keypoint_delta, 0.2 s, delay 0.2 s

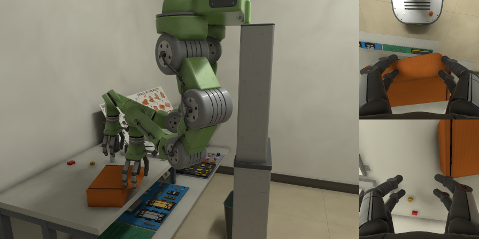R -322 476 1272, -6 99 10, -27 8 -96, 66, tips 19 -42 147, 18 40 147, -18 40 147, -18 -40 147. L -183 508 1035, -7 100 1, -29 -1 -96, 90, tips 18 53 146, 18 -53 146, -18 -54 147, -18 53 146. Base. Camera 596, 0 25 97, 100 2 0

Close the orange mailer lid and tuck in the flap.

R417531477544511453539484446t500498500i500502500m500502500r500498500 L511542497468495515466495506t500500501i500500500m500502500r500499501 B500500500
